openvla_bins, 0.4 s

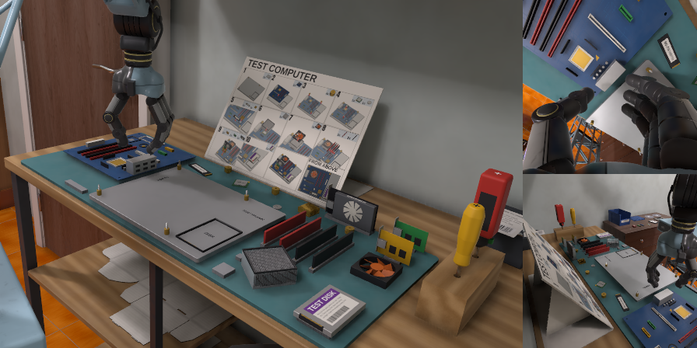R -286 -81 1190, -8 92 39, 100 9 -2, 51, tips 0 -40 176, 30 35 178, 0 34 178, -30 34 178. Base. Camera 514, 8 -92 -39

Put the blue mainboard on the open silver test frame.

129 131 140 121 214 165 85 128 125 129 128 132 129 128 131 129 128 131 129 128 128 128
